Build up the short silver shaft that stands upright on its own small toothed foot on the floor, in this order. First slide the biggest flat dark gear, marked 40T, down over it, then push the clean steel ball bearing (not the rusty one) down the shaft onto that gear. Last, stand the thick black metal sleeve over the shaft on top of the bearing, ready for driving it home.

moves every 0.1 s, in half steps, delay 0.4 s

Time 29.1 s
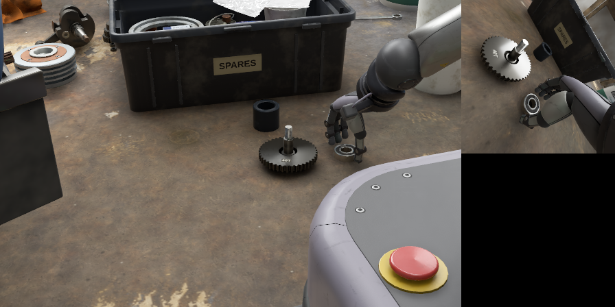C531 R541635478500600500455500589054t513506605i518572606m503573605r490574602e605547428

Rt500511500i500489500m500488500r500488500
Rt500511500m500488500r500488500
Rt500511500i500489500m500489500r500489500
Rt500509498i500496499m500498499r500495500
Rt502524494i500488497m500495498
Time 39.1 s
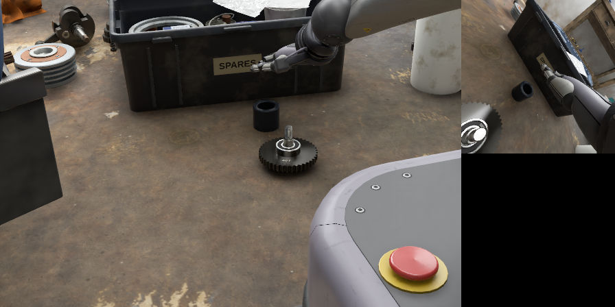C531 R518619495495599511458488590018t548585566i523615587m504614598r486613590e584549425

Rt494496501i500495502
Rt499497501m500500495
R500500500m500500498r500501497
R501516498
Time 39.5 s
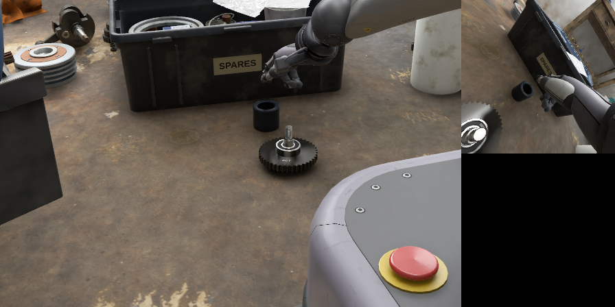C531 R518619495495599511458488590000t529568579i524595601m504534558r492531558e584549425

R502536496t500499500
R502552495t499500500
R502556496
R503554497
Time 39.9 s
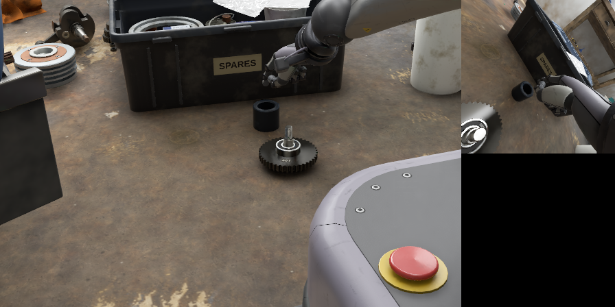C531 R518620495495599511458488590000t528566579i524593601m504534554r491532550e583549425

R503548499
R508534497
R516520494
R524508491
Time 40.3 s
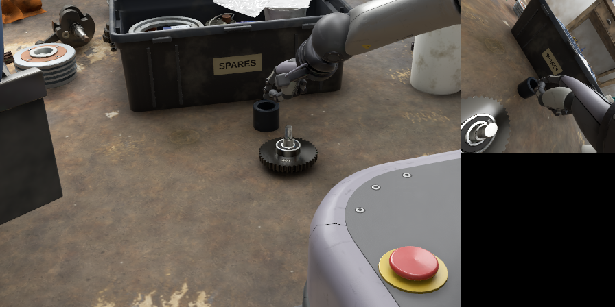C531 R519629494495599511458488590000t527566579i524593601m505534554r491532550e581556423

R527502488
R530500487i499498501
R532498488
R532496488
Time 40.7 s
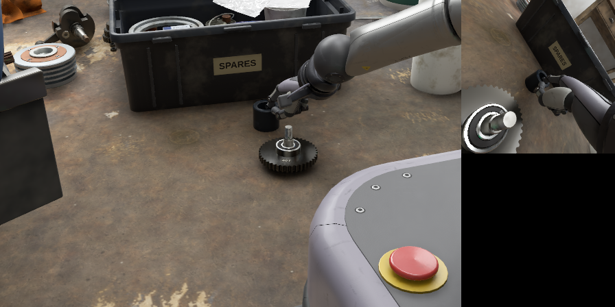C531 R520634494495599511458488590000t527566579i525594601m505534554r491532550e582558423

R530496487i499497501
R530496487
R530496487i499498501
R530498487i499498501
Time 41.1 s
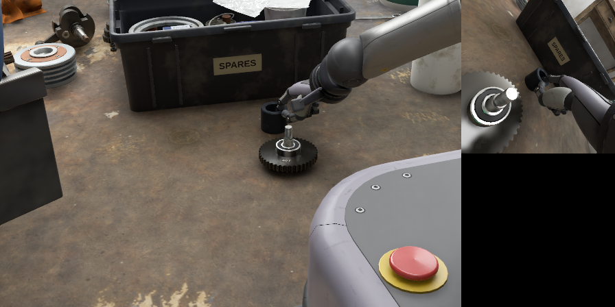C531 R526634492495599511458488590000t527566579i525593601m505534554r491532550e588554425

R530498487
R530496487
R530496487
R530496487i499499501
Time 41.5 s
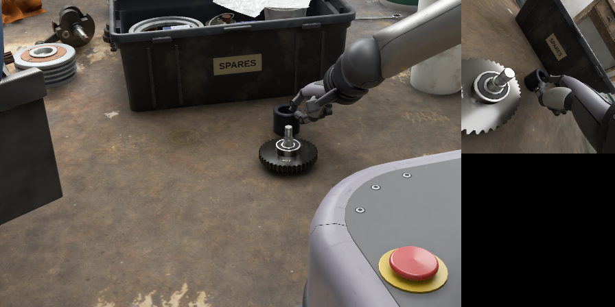C531 R530634490495599511458488590000t527566579i524592602m505534554r491532550e594551427

R530494487
R517476492
R504456500i499499500
R487438510i499499500
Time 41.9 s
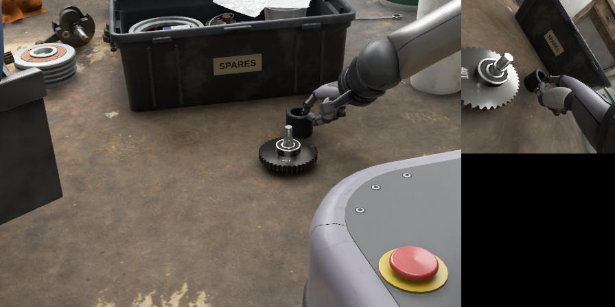C531 R536633487495599511458488590000t527566579i524592602m505534554r491532550e600549427

R475434522498500499500i501501499
R463444539493498497500e453476497
R455456552490496493500e439506495
R452468555489494495500e433530493
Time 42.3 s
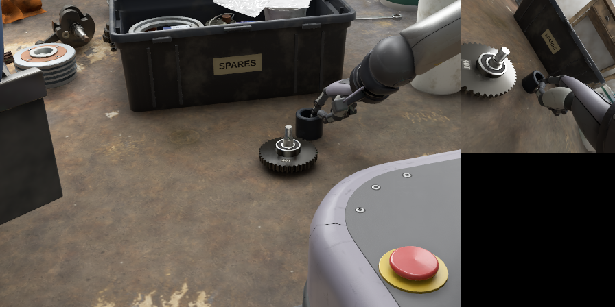C531 R538628487495599511458488590000t527566579i523591603m505534554r491532550e603545428

R455474548491494496500e434542491
R471484531493496497500e455532489
R485492515496498498500e475520493
Re490506498
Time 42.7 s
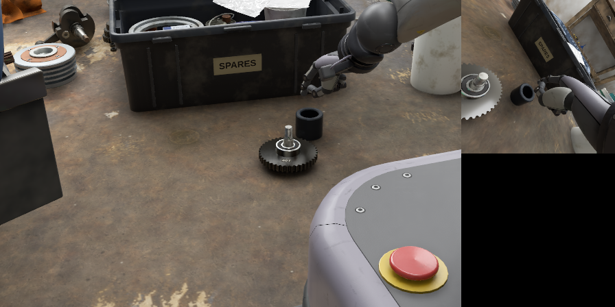C531 R532620493497600507457492590000t527566579i524592602m505534554r491532550e594543427

hold
hold
hold
Rt500498502m500500501
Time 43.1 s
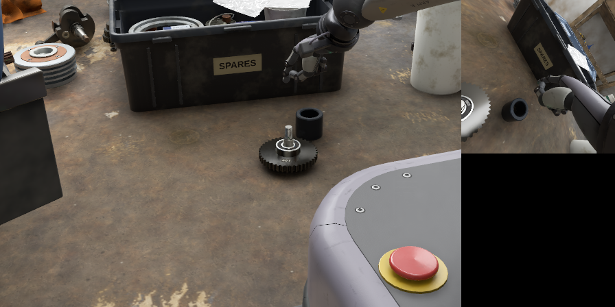C531 R527618498498600503455497589000t527566579i524592602m505534554r491532550e588548426

Rt499486514i498499501m500499511r500498504
Rt495463525i496498502m500509534r500498522
Rt490440524i494497502m499534548r499517546
Rt487437512m499554540r498547548
Rt489454501m499549520r498559531
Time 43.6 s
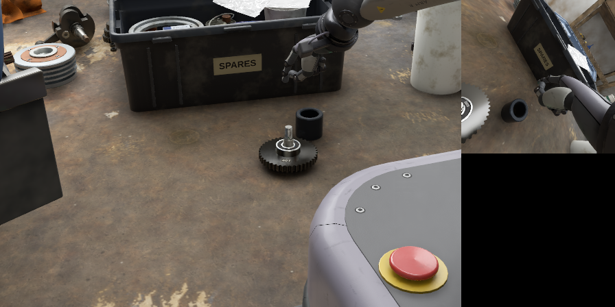C531 R527618498498600503455497589000t527563583i524592602m505533556r491532550e587548426

Rm499527503r499541510
Rm500511499r500519499
Rr500508498
Rr500506499
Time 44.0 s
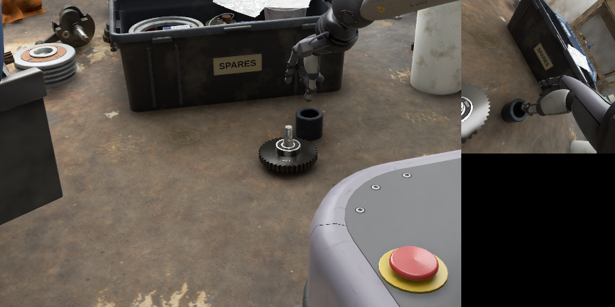C531 R527618498498600503455497589073t515499606i518589604m504579606r490567603e587548426

hold
hold
hold
hold
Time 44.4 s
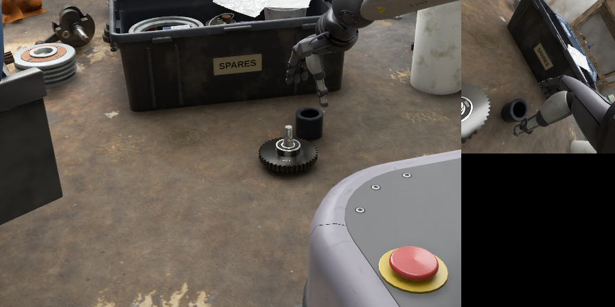C531 R527618498498600503455497589081t513490603i518589604m504589605r489589602e587548426

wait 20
R502518496498500499500t500507501i500494501m500497500r500496500
R505538493496500498500t500509501i500490501m500489500r500488500
R503556493495500498500t500509501m500488500
R504556495t500506501i500493501m500495500r500495500
R502548496t500502500i500498500r500496500
R501536498t500512501i499492501m500498500
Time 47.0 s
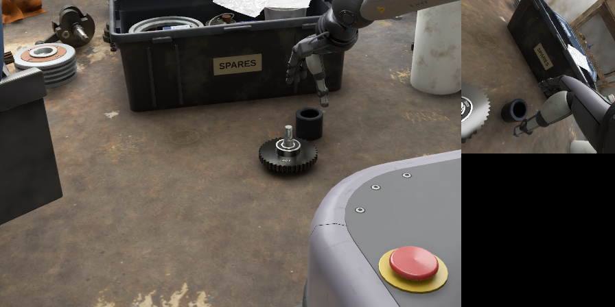C531 R527621497499600502455498589077t513495604i518584605m504586605r489586602e587549426

R500520500t500502500i500499500
Rt500513500i500492500m500495500
Rt500496499i500502500m500499500
hold
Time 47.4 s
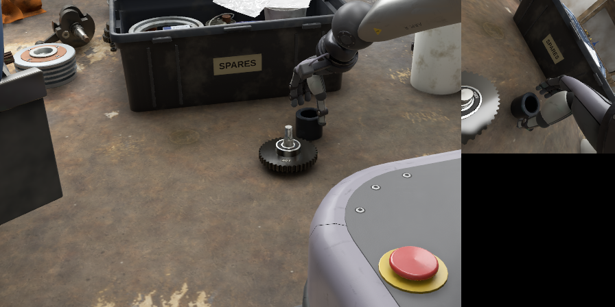C531 R528629497500600500455500589064t513502605i518577605m504580605r490578602e584556424

hold
Rt500497500
Rt500509500i500493500m500491500r500492500
Rt500513500i500490500m500488500r500489500
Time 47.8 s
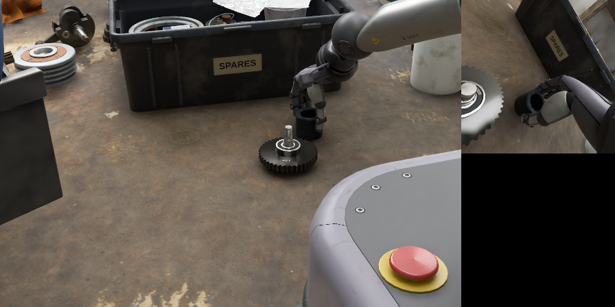C531 R528631497499600500455499589058t513505605i518575606m504576605r490577602e584557424

Ri500490500m500488500r500488500
Rt500509500i500490500m500495500r500493500
Rt500497500i500498500m499500500r500495500
Rt501511499i500493499m500496499r500496500
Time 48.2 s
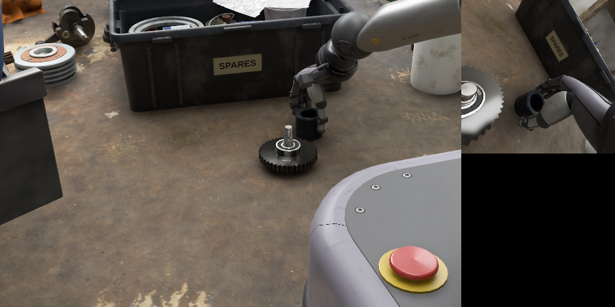C531 R528631497499600500455499589054t513506605i518573606m504573605r490573602e584557424

Rt502525494i500487497m500492498
Rt503536489i499481495m500489497
hold
Rt503535488i499478494m501487496r500497500
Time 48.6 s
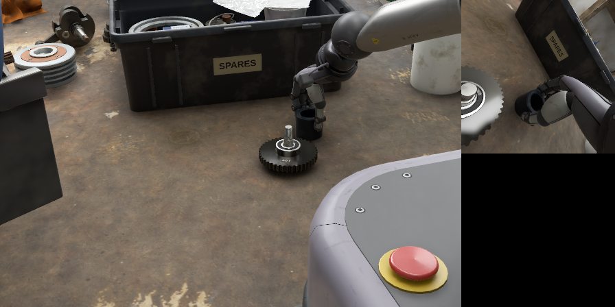C531 R528631497499600500455499589043t513511605i518566606m503566605r490563602e584557424

hold
Rt502534488
hold
hold
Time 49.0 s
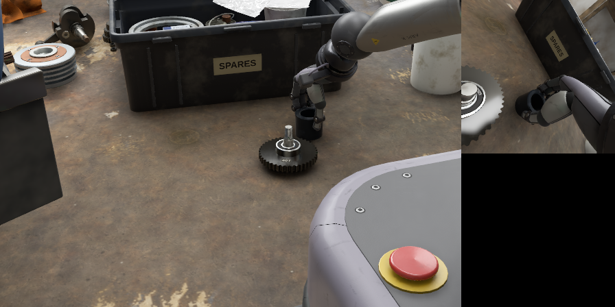C531 R528631497499600500455499589039t513514604i517566605m503565605r490560602e584557424

R499478497
R497454497
R494422489
R490402478
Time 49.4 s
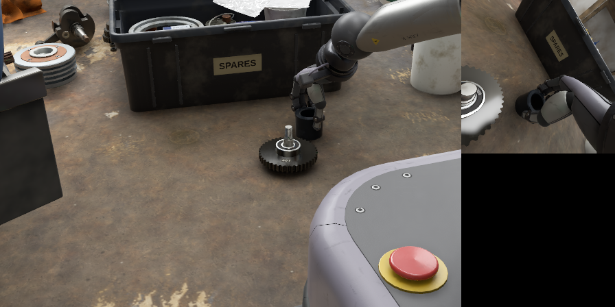C531 R528631497500600500455499589039t513514604i518565605m504566605r490559602e584557424

R479396454
R471402433
R463424414498500499500
R461448409
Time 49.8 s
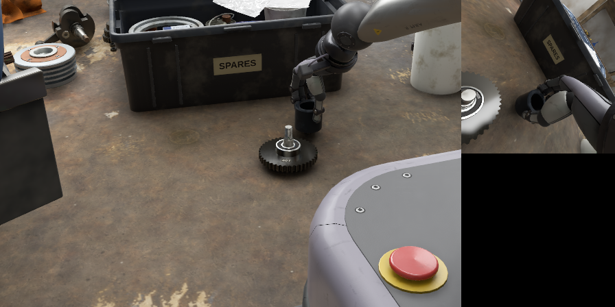C531 R527621495499600500455499589039t513514604i518565605m504566605r490559602e588548426

R464470417
R471484433
R481492459
hold
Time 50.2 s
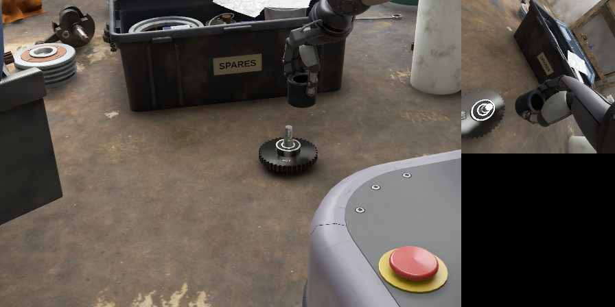C531 R521608483500600500455500589039t513514604i518565605m504566605r490559603e591532426

hold
hold
hold
hold
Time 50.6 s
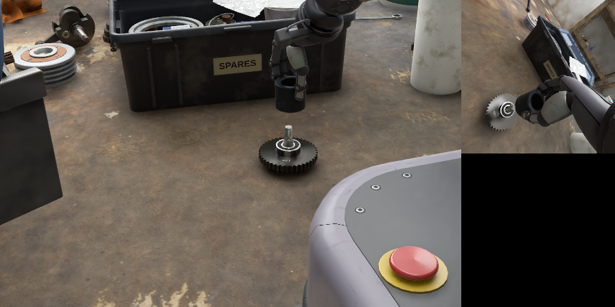C531 R518606474500600500455500589039t513514604i518565605m504566605r490559603e590528425

hold
R500512500
R498528499
R498548499
R498558499
R500560500
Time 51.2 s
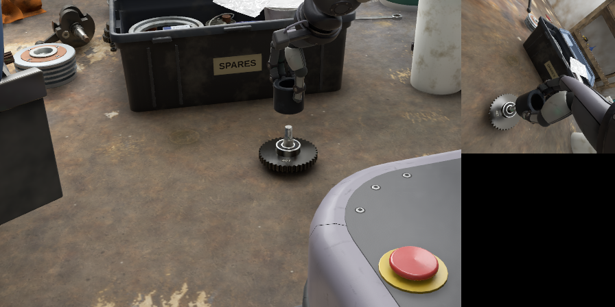C531 R517607474500600500455500589039t513514604i518565605m504566605r490559603e590528425

R501554498
R500540500
R498528499
R500514500
